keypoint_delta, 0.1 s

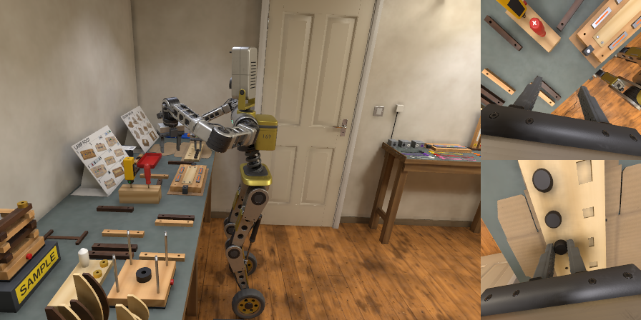R -275 708 2052, 0 100 0, -100 0 -3, 22. L -298 443 1277, -8 99 13, 84 0 54, 64. Base. Camera 742, 2 35 94, 100 -5 0

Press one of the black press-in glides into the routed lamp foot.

R500496500490501500510501500 L500500500 B500500500
